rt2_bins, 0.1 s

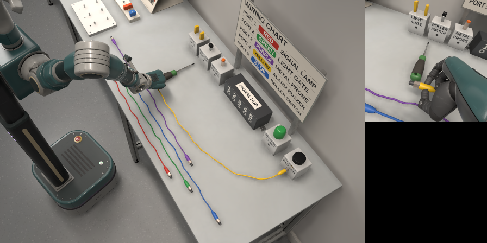R 418 -308 65, 11 37 -92, 96 -28 0, 2, tips 17 34 106, 18 57 109, 6 45 62, -11 43 55, -22 42 50. Base. Camera -159 -1064 1300, 37 36 -86, 71 -71 0

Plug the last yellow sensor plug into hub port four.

0 126 122 129 131 133 124 255 128 128 128 128 128 128 128 128 128 128 128 128 128 128 128 128 128 128
